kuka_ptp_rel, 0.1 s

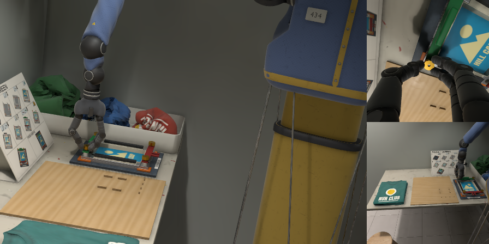R joints 51 101 -106 108 -35 -8 -34, 256 -768 73, 1 0 -100, -58 81 0, 14, tips 0 -19 176, 15 17 178, -15 17 178. Torso joints 943. Camera 2032 233 803, -90 -33 -28, -38 91 15

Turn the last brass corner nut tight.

PTP_REL {A1 0.93, A2 0.08, A3 -0.63, A4 0.02, A5 -0.30, A6 -0.08, A7 10.03}
GRIP(0.0)
